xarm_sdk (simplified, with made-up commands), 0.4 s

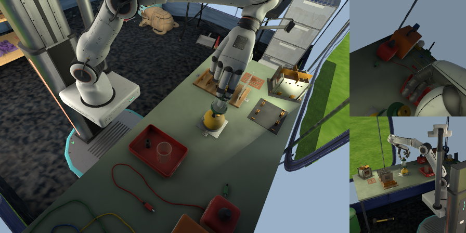R 631 162 235, 0 0 -100, 6 -100 0, 60, tips 21 25 176, 33 107 178, 9 107 177, -14 57 93, -30 56 85. Base. Camera 697 -363 684, -27 54 -80, 84 54 7
arm.set_servo_cartesian([630.6, 161.7, 234.8, 179.8, -0.1, 3.6])
arm.set_gripper_position(375)
arm.move_thumb(21.3, 25.5, 176.3)
arm.move_index(33.5, 107.0, 177.9)
arm.move_middle(8.8, 106.7, 177.5)
arm.move_ring(-13.9, 57.5, 93.3)
arm.move_little(-30.1, 55.6, 84.6)
base.move(0.0, 0.0, 0.0)

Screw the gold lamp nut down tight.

arm.set_servo_cartesian([631.3, 161.7, 242.5, 179.8, -0.1, 3.6])
arm.set_gripper_position(376)
arm.move_thumb(21.4, 24.8, 176.8)
arm.move_index(33.5, 107.2, 177.3)
arm.move_middle(8.7, 106.8, 177.4)
arm.move_ring(-13.9, 56.7, 94.1)
arm.move_little(-29.7, 55.7, 84.9)
base.move(0.1, 0.1, 0.0)
